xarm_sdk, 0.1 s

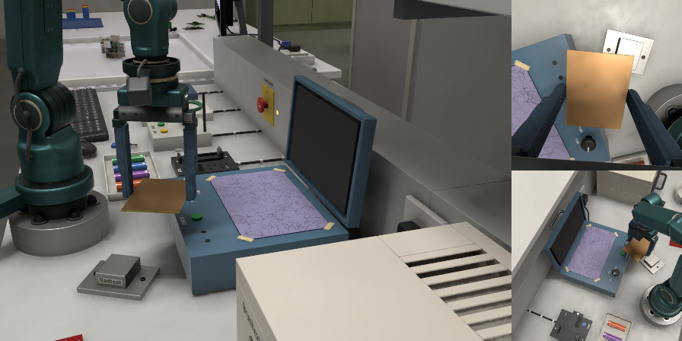R 205 -6 873, 1 -3 -100, -92 -39 0, 74. Camera 636 -537 1181, -44 81 -39, 88 47 0
arm.set_servo_cartesian([205.5, -6.0, 873.2, 179.8, -1.7, -67.2])
arm.set_gripper_position(790)

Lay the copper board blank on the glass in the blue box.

arm.set_servo_cartesian([239.8, 57.4, 876.2, 180.0, -0.3, -57.2])
arm.set_gripper_position(761)
